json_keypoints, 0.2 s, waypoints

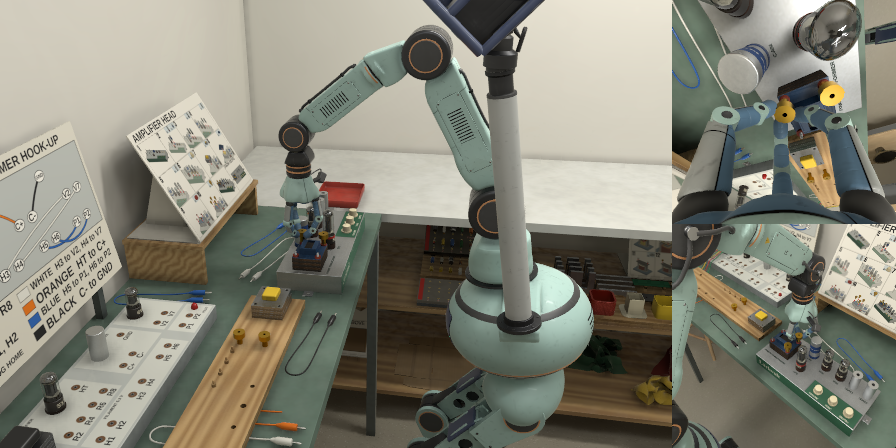R 426 36 979, 0 1 -100, -67 74 0, 16, tips 0 -17 146, 8 15 145, -13 3 144. Base. Camera -87 1375 1668, 27 -86 -42, -96 -29 -1
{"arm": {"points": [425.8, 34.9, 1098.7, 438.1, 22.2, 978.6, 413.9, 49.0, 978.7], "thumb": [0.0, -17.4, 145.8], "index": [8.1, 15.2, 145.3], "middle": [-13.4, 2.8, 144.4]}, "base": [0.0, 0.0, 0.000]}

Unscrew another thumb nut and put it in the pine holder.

{"arm": {"points": [422.3, 33.2, 1100.6, 432.9, 29.5, 980.7, 413.2, 37.3, 980.6], "thumb": [-1.0, -4.9, 139.7], "index": [3.4, -9.1, 136.5], "middle": [2.7, 9.3, 138.8]}, "base": [-0.2, 0.0, 0.000]}
